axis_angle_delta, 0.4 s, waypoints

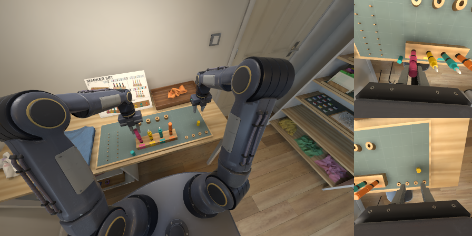R 476 -284 207, 0 0 -100, 0 -100 0, 40. L 447 105 179, -23 -1 -97, 1 -100 0, 21. Base. Camera 46 -21 758, 59 -17 -79, -28 -96 0

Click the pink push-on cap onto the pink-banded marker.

right position: -0.1 0.0 0.0
left position: -0.5 -0.1 -0.4; rotation: 0.01 -1.00 0.00 12.7; gripper: 1.5
base: 0.0 0.0 0.0
